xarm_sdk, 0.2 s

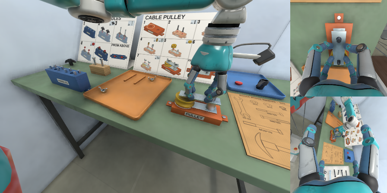R 297 -252 317, 24 88 -40, 97 -24 4, 126, tips 0 -73 123, 72 0 123, 0 72 123, -72 0 123. L 442 70 63, 0 -1 -100, -57 -82 0, 39, tips 0 25 123, 26 0 124, 0 -27 123, -27 0 123. Base. Head 35 34. Camera 149 51 224, 68 48 -56, 57 -82 0
right.set_servo_cartesian([297.4, -252.2, 316.9, 173.9, -66.1, 81.7])
right.set_gripper_position(850)
right.move_thumb(0.0, -72.6, 123.2)
right.move_index(72.4, 0.0, 123.3)
right.move_middle(0.0, 72.4, 123.3)
right.move_ring(-72.4, 0.0, 123.3)
left.set_servo_cartesian([442.0, 69.5, 63.1, 179.8, -0.3, -34.9])
left.set_gripper_position(260)
left.move_thumb(0.0, 25.3, 122.7)
left.move_index(26.4, 0.0, 123.5)
left.move_middle(0.0, -26.7, 123.3)
left.move_ring(-27.3, 0.0, 123.3)
base.move(0.0, 0.0, 0.0)
head.move(35.0, 34.1)

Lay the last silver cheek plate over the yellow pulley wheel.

right.set_servo_cartesian([297.3, -252.2, 316.9, 173.8, -66.1, 81.8])
left.set_servo_cartesian([441.8, 68.9, 61.9, 179.7, -0.3, -34.9])
left.set_gripper_position(162)
left.move_thumb(0.0, 24.3, 121.2)
left.move_index(20.9, 0.0, 120.0)
left.move_middle(0.0, -21.7, 120.3)
left.move_ring(-21.3, 0.0, 120.3)
